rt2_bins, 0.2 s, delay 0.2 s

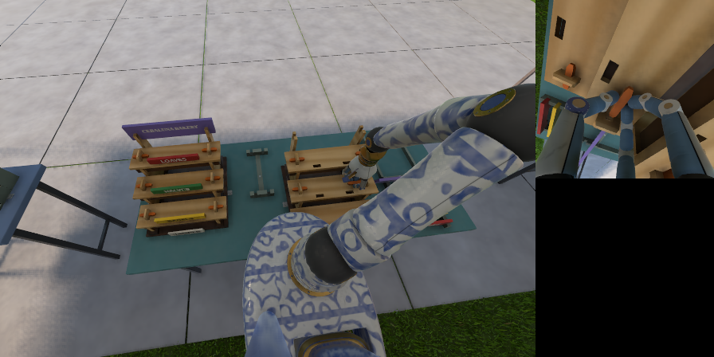R 347 -245 155, 0 -8 -100, 100 0 0, 12, tips 0 -18 147, 9 9 143, -8 9 144. Base. Head -7 60. Camera 6 143 852, 49 -6 -87, -12 -99 0

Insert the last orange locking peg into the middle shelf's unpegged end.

0 128 128 128 128 128 128 215 128 127 128 131 128 129 125 129 129 128 128 128 128 128
